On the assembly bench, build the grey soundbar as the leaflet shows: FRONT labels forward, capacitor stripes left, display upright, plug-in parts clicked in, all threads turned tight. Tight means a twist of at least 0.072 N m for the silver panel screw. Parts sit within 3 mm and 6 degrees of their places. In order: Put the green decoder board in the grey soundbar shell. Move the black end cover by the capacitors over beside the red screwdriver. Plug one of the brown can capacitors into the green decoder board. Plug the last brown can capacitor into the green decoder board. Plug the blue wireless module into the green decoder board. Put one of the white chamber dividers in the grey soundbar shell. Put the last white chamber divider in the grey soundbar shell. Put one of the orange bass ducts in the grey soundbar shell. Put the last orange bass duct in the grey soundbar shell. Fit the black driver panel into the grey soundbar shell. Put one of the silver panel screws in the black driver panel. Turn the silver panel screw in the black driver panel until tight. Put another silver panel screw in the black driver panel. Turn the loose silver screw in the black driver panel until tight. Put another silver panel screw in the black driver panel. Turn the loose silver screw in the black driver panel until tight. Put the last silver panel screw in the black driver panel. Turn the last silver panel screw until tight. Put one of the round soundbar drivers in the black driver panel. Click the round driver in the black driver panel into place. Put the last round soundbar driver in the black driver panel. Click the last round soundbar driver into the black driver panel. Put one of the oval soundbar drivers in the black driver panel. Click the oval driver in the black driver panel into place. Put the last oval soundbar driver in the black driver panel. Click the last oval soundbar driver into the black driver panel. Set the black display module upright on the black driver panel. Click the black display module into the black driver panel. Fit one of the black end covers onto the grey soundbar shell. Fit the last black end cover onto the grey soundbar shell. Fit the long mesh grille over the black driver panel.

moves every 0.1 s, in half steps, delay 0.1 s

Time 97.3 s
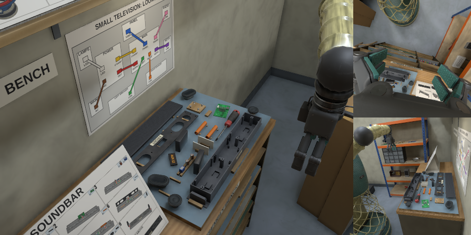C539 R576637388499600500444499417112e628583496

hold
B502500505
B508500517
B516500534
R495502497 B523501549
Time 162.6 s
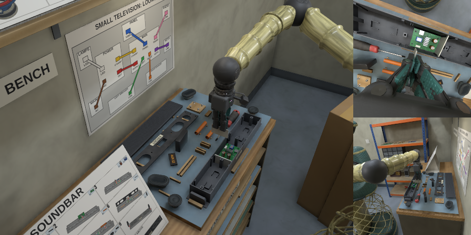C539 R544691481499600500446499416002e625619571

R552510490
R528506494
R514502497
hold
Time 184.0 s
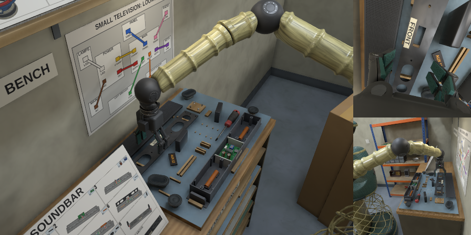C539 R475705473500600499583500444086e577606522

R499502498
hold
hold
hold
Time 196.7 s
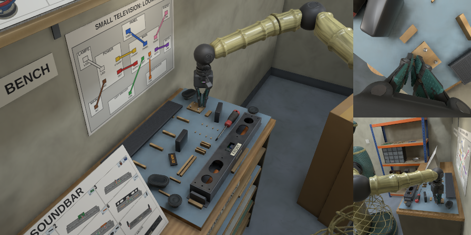C539 R529713549500600499400500505008e642628580

R500474500
R502458499
R503448496
R502442492500494500500e506486499
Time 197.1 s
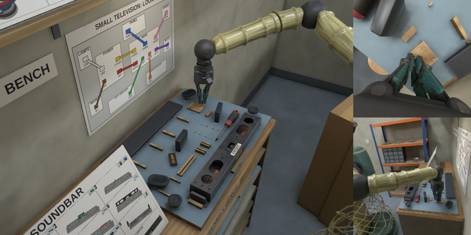C539 R529705549499600499400499505008e643626580

R506444481502486499500e504492500
R513460461502468499500e504492500
R523480437500448500500
R529492416500430500500
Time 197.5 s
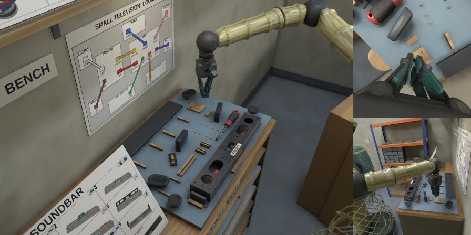C539 R531696541499600500402499482008e645624580

R535492401500416500500
R539494395499410498500
R539496395499412498500
R539498395499410498500
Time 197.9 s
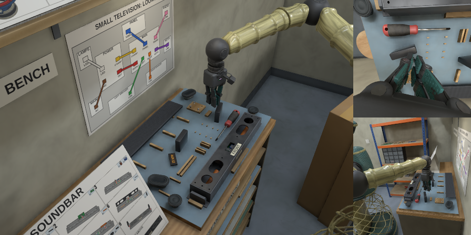C539 R539695520500600500432500426008e642622579

R538500398497410499500e477498492
R538502398497412499500e472500490
R538504398497414499500e465496485
R534504407500420500500e465492485
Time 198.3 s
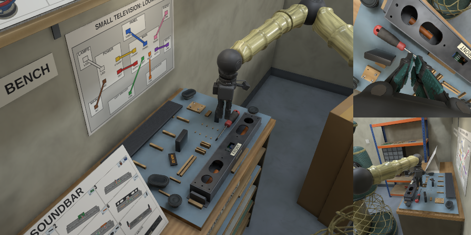C539 R547696498500600500492500400008e636621576

R529504418500432500500
R522504436499446498500
R516504450497458499500
R512502468497472499500
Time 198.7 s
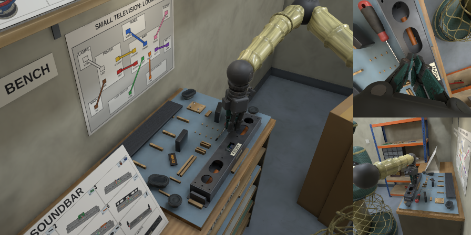C539 R552697483500600500534500406008e630619573

R508500482500484500500
R504500491500492500500
R502500495
hold
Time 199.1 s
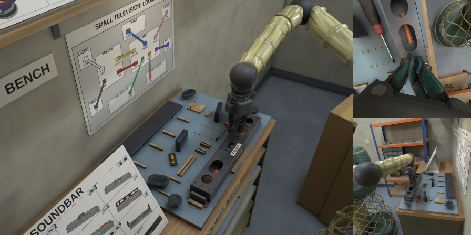C539 R554697481500600500541500409008e628619572

R499500498
hold
hold
hold
R501510497
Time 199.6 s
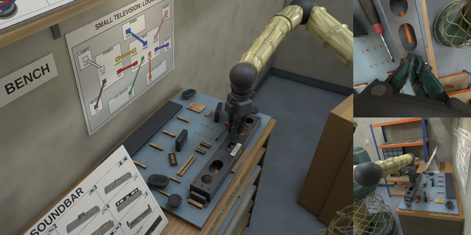C539 R553697481500600500541500409008e628619572

R501518497
R499520498
R500514500
R500508500
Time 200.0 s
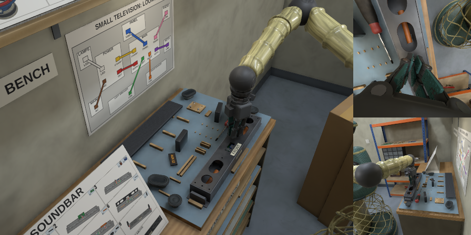C539 R553700480500600500541500409008e627620572

hold
hold
R502500499
R502496499
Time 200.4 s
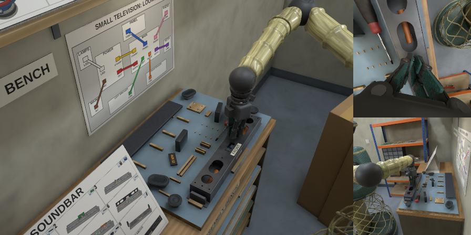C539 R553700480500600500541500409008e627620572

hold
hold
R502502499
R500506500
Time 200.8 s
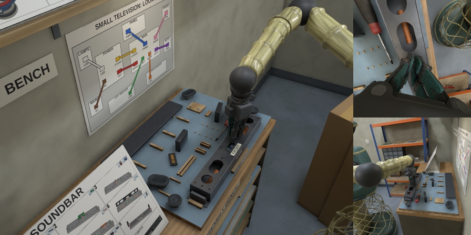C539 R554700480500600500541500409008e627620572

R500506500
hold
hold
hold
R502504499
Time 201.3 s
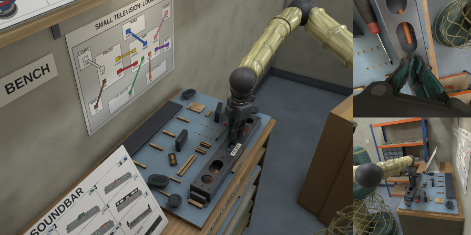C539 R554701480500600500541500409008e627620572

R500508500
hold
hold
R501500497
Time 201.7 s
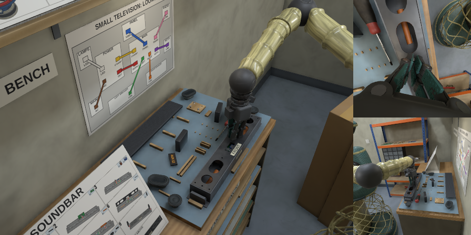C539 R554702481500600500541500409008e627620572

hold
hold
R498504501
R497510499
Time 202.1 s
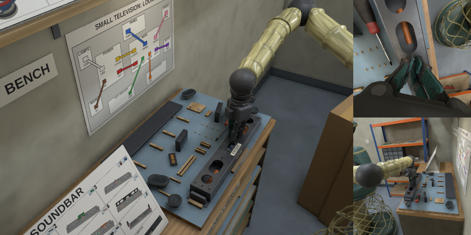C539 R554702480500600500541500409008e627620572

hold
hold
R497504504500544500500e505506504
R498502508500588500500
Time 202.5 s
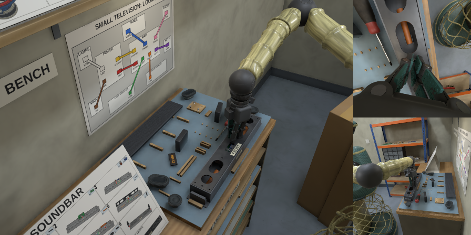C539 R553703481500600500521500402008e627621572

R500502509500606500500
R501502511501608502500
R503502510502606499500e509498504
R505502509502604499500e510498506
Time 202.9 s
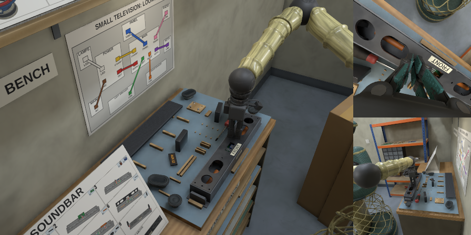C539 R554703483500600499453499412008e629620573

R507502508502602499500e509496504
R507502505502600499500e509494504
R509502504502602499500e508494502
R510502501502602499500e508492502
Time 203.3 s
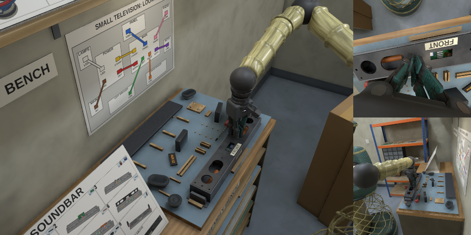C539 R555703485500600499402500478008e631619574

R512502501502602499500e508490502
R511502499500602500500e504494498
R510502497500602500500e504492500
R509502495501602497500e499494498
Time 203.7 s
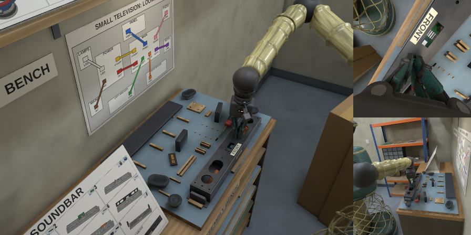C539 R557703484499600499410499543008e633617574

R508502493501602497500
R507502492500602500500
R506502490500602500500
R504502491499602498500
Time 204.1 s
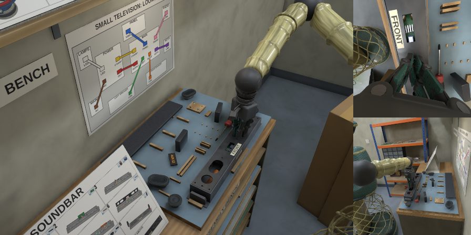C539 R559703482499600499474500596008e632614573

R501500490501602497500e493488495
R501500488502602499500e490490494
R499502489502602499500e489488492
R497502490500602500500e490486490
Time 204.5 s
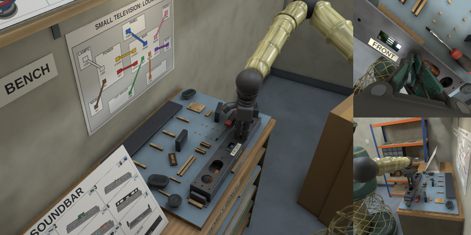C539 R559703481500600500539500592008e630612571

R495502491500602500500e491484491
R493500492500602500500e487488489
R492500493499602498500
R491502496500602500500
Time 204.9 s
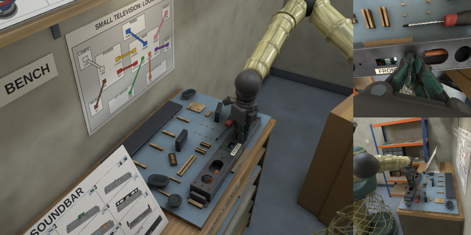C539 R557703479500600499595500531008e628609569

R489502497500604500500
R488500499500604500500e493486490
R493500499500576500500e495494496
hold
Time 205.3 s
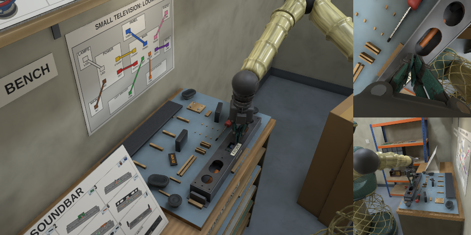C539 R555703479500600499596500472008e627605567

R500500500500506500500
hold
R500500500500500500510
R499500498500500500507
